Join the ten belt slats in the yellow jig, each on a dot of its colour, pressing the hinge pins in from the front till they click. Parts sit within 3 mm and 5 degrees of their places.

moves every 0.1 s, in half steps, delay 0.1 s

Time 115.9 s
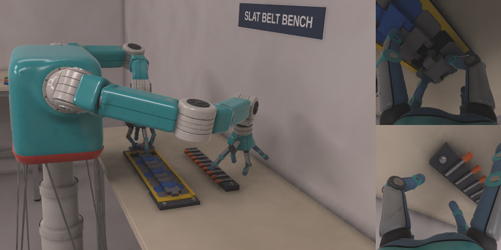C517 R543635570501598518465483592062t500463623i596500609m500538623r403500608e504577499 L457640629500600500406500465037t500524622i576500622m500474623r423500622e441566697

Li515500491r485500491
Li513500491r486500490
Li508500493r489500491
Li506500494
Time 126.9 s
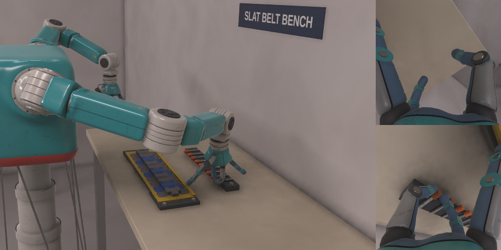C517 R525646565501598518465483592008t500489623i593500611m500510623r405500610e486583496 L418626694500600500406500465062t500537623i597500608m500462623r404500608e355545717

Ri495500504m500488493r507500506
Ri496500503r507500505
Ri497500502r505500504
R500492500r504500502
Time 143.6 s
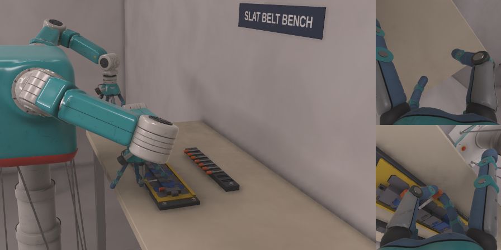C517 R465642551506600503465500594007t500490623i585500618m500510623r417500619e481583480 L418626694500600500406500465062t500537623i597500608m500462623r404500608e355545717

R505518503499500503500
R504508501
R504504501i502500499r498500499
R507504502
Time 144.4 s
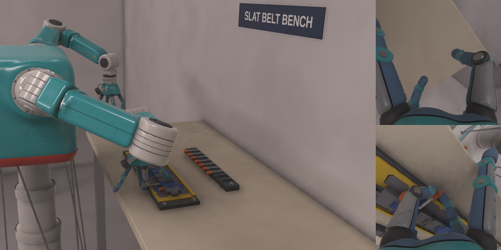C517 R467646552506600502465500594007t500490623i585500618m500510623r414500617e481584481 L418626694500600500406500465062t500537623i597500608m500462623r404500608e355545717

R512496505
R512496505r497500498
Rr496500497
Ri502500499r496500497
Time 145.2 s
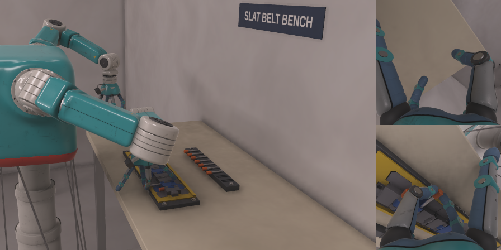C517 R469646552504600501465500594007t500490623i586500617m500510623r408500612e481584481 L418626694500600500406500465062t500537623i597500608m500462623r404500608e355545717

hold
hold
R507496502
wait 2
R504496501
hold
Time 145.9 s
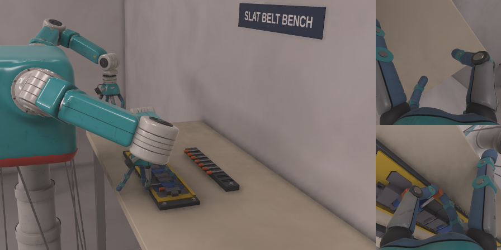C517 R469646552504600501465500594007t500490623i585500618m500511623r406500610e481584481 L418626694500600500406500465062t500537623i597500608m500462623r404500608e355545717

hold
R507496502
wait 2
Rt500505498i501500499m500493497r498500498
Rt500501500i501500500m500499500r501500500
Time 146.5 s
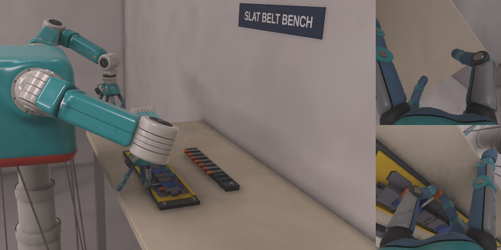C517 R469646552504600501465500594007t500490623i584500618m500511623r406500610e481584481 L418626694500600500406500465062t500537623i597500608m500462623r404500608e355545717

Rt500499500m500501500r500500501
Rt500497499m500503499
Rt500496499m500503499
Rt500492499i504500498m500508499r501500500
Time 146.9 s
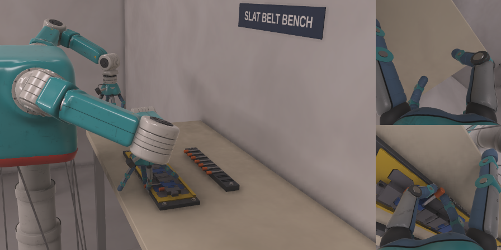C517 R470646553505600502465500594012t500488623i585500618m500513623r405500610e481584481 L418626694500600500406500465062t500537623i597500608m500462623r404500608e355545717

Rt500492500i507500495r499500499
Ri507500495m500506500
Ri507500494r498500498
Ri506500495r499500499
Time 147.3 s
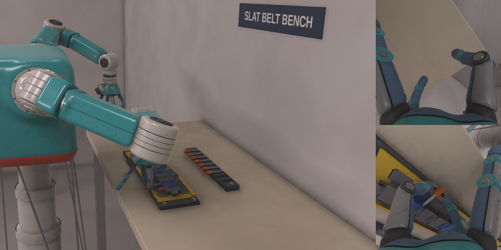C517 R470646553505600502465500594027t500480623i591500613m500520623r405500609e481584481 L418626694500600500406500465062t500537623i597500608m500462623r404500608e355545717

R490498495i503500497
R477496488i503500497
R475496480497504499500i502500498
R484496476494508495500
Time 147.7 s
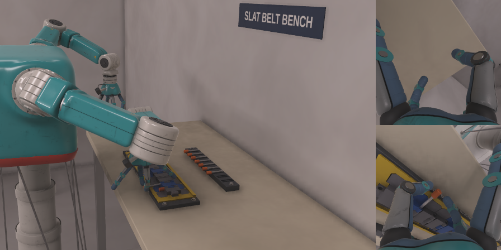C517 R468645551505600501465500594028t500479623i594500610m500521623r404500609e481584481 L418626694500600500406500465062t500537623i597500608m500462623r404500608e355545717

R495494476492512496500
R502494480492514496500i501500499
R507494489494510495500
R511496496
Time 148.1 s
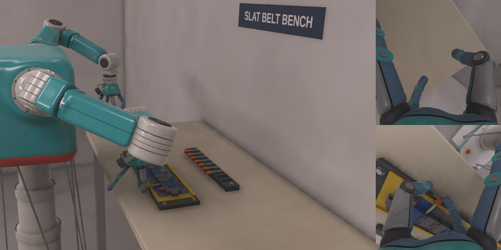C517 R467645546508600496474506596028t500479623i596500609m500521623r404500609e480583479 L418626694500600500406500465062t500537623i597500608m500462623r404500608e355545717

R518498505
R524498509
R531498511m500502502
R540498515m500503502
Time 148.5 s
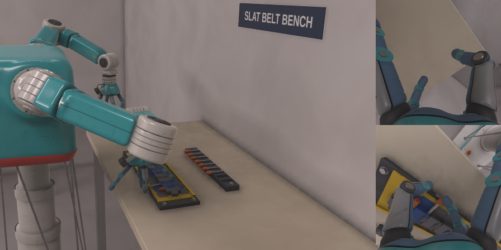C517 R468645546507600494473507596025t500479623i596500608m500518621r404500609e481583480 L417626694500600500406501465062t500537623i597500608m500462623r404500608e355545717

R552496518m500505503
R561496521502506493500
R570496522m500508503
R509502503500500500500m500509504
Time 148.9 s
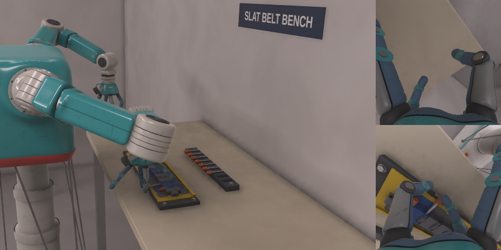C517 R468645547503600494470507595023t500479623i596500608m500515621r404500609e481583481 L416626693501600500406501465062t500537623i597500608m500462623r404500608e355545717

Rm500510504
Rm500510504
Rm500510504
Rm500511504
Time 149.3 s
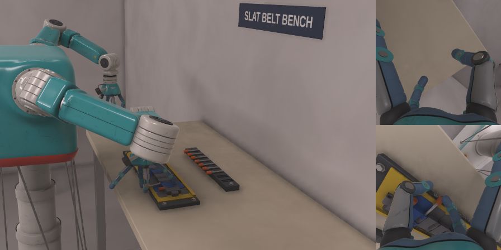C517 R468645547503600494469507595025t500479623i596500608m500518622r404500609e481583480 L418626694500600500406500465062t500537623i597500608m500462623r404500608e355545717

hold
Rm500511503
hold
Rm500511504
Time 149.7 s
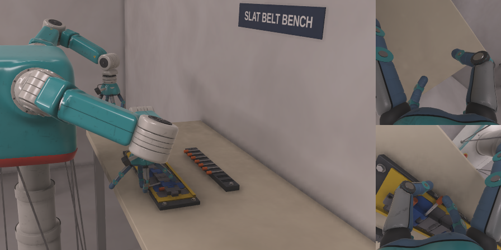C517 R468645547503600494469507595026t500479623i596500608m500519623r404500609e481583480 L418626694500600500406500465062t500537623i597500608m500462623r404500608e355545717

Rm500511504
hold
hold
Rm500512503
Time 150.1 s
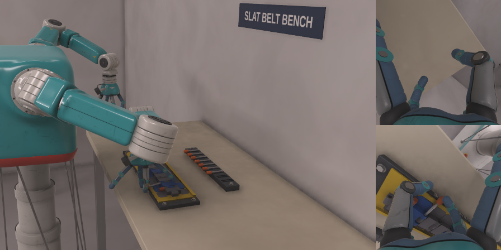C517 R468645547503600494470507595027t500479623i596500608m500520623r404500609e481583480 L418626694500600500406500465062t500537623i597500608m500462623r404500608e355545717

R509500503499502498500
R503498501500500500500m500512504
R498494501500498500500
R497492499
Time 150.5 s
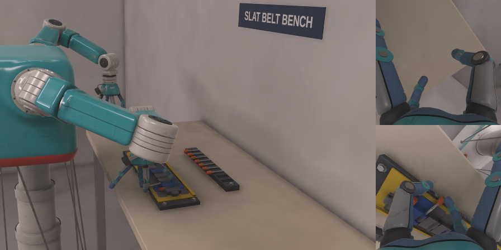C517 R468644547503600494469507595033t500479623i596500608m500526625r404500609e481583480 L418626694500600500406500465062t500537623i597500608m500462623r404500608e355545717

R497488499m500502500
R497480499m500494498
R498472501m500491497
R498464501m500492497
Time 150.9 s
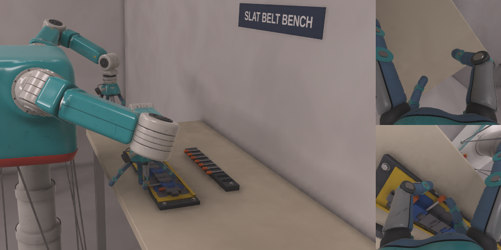C517 R468641547503600493469507595035t500479623i596500608m500528625r404500609e481581480 L418626694500600500406500465062t500537623i597500608m500462623r404500608e355545717

R497464499m500495498
R499476498
hold
Rm500499500
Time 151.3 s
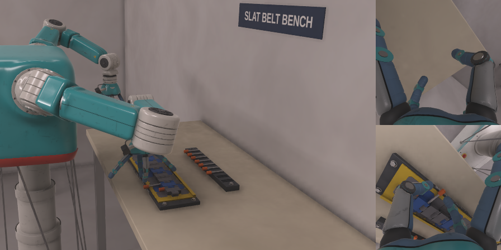C517 R468636547503600493469507595029t500479623i596500608m500522623r404500609e482578480 L418626694500600500406500465062t500537623i597500608m500462623r404500608e355545717

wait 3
R498500501
hold
hold
R498506513508502493500
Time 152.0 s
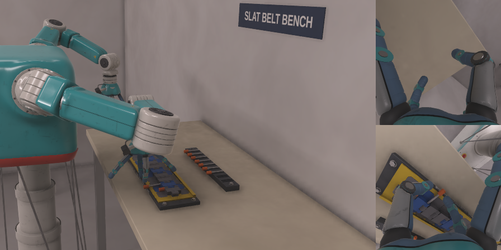C517 R468636547503600493469507595028t500479623i596500608m500521623r404500609e482578480 L418626694500600500406500465062t500537623i597500608m500462623r404500608e355545717

R498518528514504485500
R498528528514504485500
R498528520513504488500
R497518509508502491500
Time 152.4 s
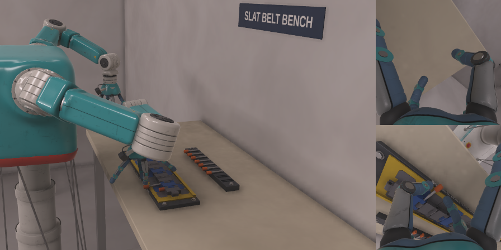C517 R468641552511599502472502596028t500479623i596500608m500521623r404500609e482582482 L418626694500600500406500465062t500537623i597500608m500462623r404500608e355545717

hold
hold
hold
R502510499501502497500t500505500m500495500
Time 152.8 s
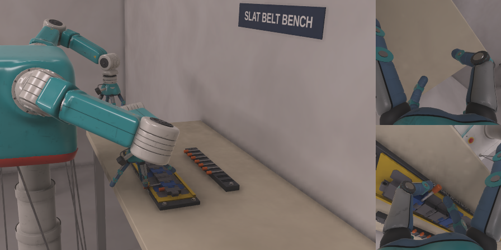C517 R468643553514599504472500596028t500479623i596500608m500521623r404500609e481584482 L418626694500600500406500465062t500537623i597500608m500462623r404500608e355545717

R503522501502504493500
R503522501t500505500m500495500
R503512501t500505500m500495500
Rt500505500m500495500
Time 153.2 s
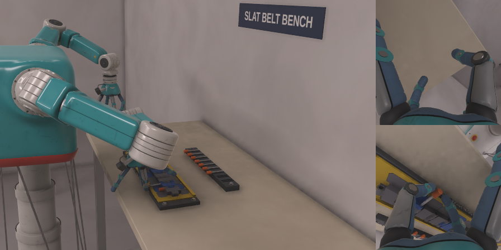C517 R469647553517598504474500596018t500485623i596500608m500516623r404500609e480587482 L418626694500600500406500465062t500537623i597500608m500462623r404500608e355545717

Rt500505500m500495500
Rt500505500m500494500
Rt500505500m500494500
Rt500502498m500495497
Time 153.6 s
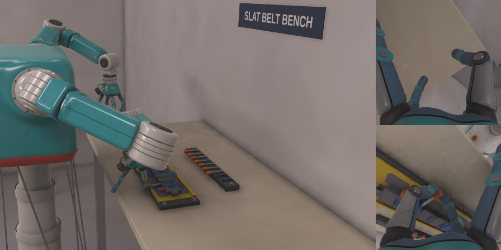C517 R469647553517598504474500596009t500489624i596500608m500512624r404500609e480587482 L418626694500600500406500465062t500537623i597500608m500462623r404500608e355545717

Rt500506496i497500503m500490494r503500502
Rt500509494i495500504m500486491r505500504
Ri495500504m500487492r505500504
Rt500510495i495500504r505500504
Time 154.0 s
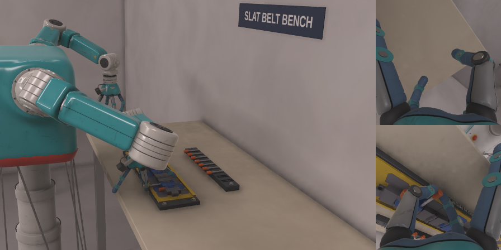C517 R469647553517598504474500596007t500490623i593500611m500510623r407500611e480587482 L418626694500600500406500465062t500537623i597500608m500462623r404500608e355545717

Ri495500504r505500504
R499496498498496507500i495500504m500488494r506500504
R501492497496490514500i494500504r506500504
R503490495497488516500i494500504r506500503
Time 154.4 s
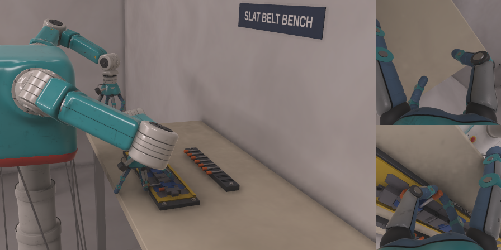C517 R469647553514599504472500596007t500490623i587500616m500510623r413500616e480587482 L418626694500600500406500465062t500537623i597500608m500462623r404500608e355545717

R503490495496490514500i494500503m500487493r506500503
R501492497497494509500i495500503r506500503
R502496499
R504500501i496500502r504500502
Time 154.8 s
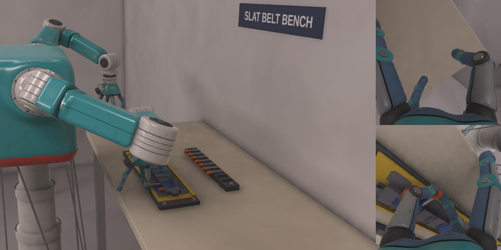C517 R469645552505600502466500594007t500490623i581500619m500510623r418500618e481584481 L418626694500600500406500465062t500537623i597500608m500462623r404500608e355545717

R504500501
hold
Ri498500501
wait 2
Rt500505498m500493497r501500501
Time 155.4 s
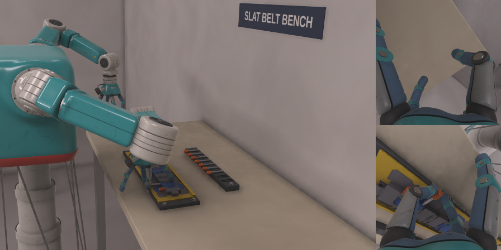C517 R470645553506600502466500594007t500490623i577500622m500510623r419500619e481584481 L418626694500600500406500465062t500537623i597500608m500462623r404500608e355545717

Rt500500499i501500500m500499500r499500500
Rt500499500m500502500r501500500
Rt500498500m500503500r501500500
Rt500497500m500504500
